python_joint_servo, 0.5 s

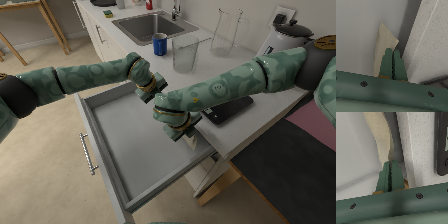R joints 102 11 -112 109 -141 112 29, 431 -78 897, 25 -35 -90, 50 -75 43, 3. L joints 88 22 -92 81 -119 68 76, 588 27 896, 24 -35 -91, 50 -75 42, 2. Torso joints 303. Base. Head 0 50. Camera 157 0 1334, 64 0 -77, 0 -100 0
right.servo_j([1.788, 0.190, -1.956, 1.899, -2.470, 1.950, 0.515])
right.gripper.move(0.003)
left.servo_j([1.539, 0.382, -1.605, 1.409, -2.080, 1.183, 1.318])
left.gripper.move(0.002)
torso.move(0.303)
base.move(0.000, 0.000, 0.000)
head.move(0.002, 0.873)

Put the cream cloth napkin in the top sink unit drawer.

right.servo_j([1.749, 0.175, -1.977, 1.875, -2.495, 1.928, 0.536])
right.gripper.move(0.005)
left.servo_j([1.506, 0.384, -1.611, 1.397, -2.087, 1.152, 1.307])
left.gripper.move(0.004)
head.move(0.003, 0.874)
